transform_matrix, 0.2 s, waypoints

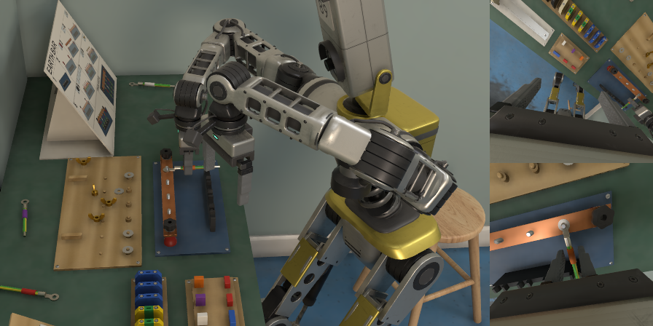R 267 -341 53, 1 -2 -100, -43 -90 1, 26. L 401 46 312, 0 0 -100, 0 -100 0, 110. Base. Camera 999 986 1152, -46 -67 -58, -84 54 4
right matrix: 0.901 -0.433 0.010 0.267 -0.433 -0.901 -0.015 -0.341 0.016 0.009 -1.000 0.053; gripper: 0.026
left matrix: 1.000 0.001 0.000 0.401 0.001 -1.000 0.000 0.046 0.000 0.000 -1.000 0.312; gripper: 0.110
base: 0.000 0.000 0.000

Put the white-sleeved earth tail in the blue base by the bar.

right matrix: 0.901 -0.433 0.011 0.266 -0.432 -0.902 -0.015 -0.343 0.016 0.009 -1.000 0.067; gripper: 0.066
left matrix: 1.000 0.001 0.000 0.401 0.001 -1.000 0.000 0.046 0.000 0.000 -1.000 0.311
